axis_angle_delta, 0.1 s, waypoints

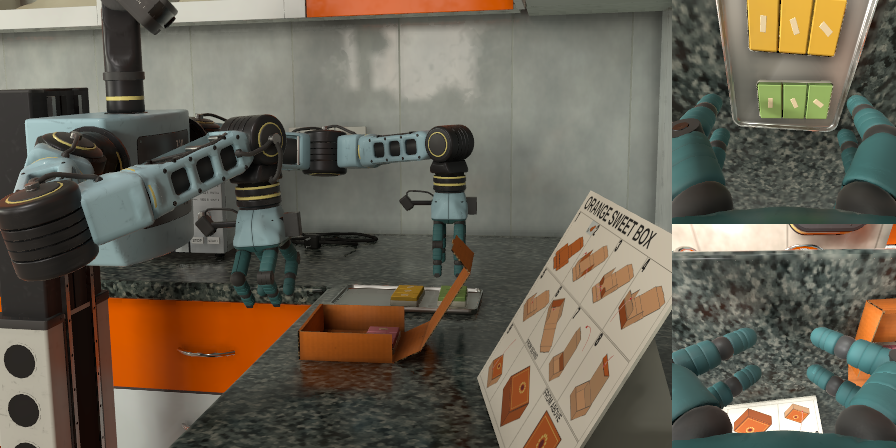R 362 -229 983, 8 0 -100, 0 100 0, 40, tips 19 -28 113, 19 28 113, -19 28 112, -19 -28 112. L 547 273 938, 0 -1 -100, -6 100 -1, 111, tips 19 64 131, 19 -63 131, -19 -63 131, -19 63 131. Base. Camera 723 -1338 1283, -23 96 -16, 97 23 -2

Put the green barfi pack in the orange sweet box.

right position: 0.0 -0.1 0.0; rotation: -1.00 0.04 0.04 0.1; gripper: 4.0; thumb: 0.0 0.0 0.0; index: 0.0 0.1 0.0; middle: 0.0 0.1 0.0; ring: 0.0 0.0 0.0
left position: 0.3 1.2 -0.1; rotation: 0.74 -0.37 -0.56 0.9; index: 0.0 0.0 0.0; middle: 0.0 0.0 0.0; ring: 0.0 0.0 0.0
base: 0.0 0.0 0.0
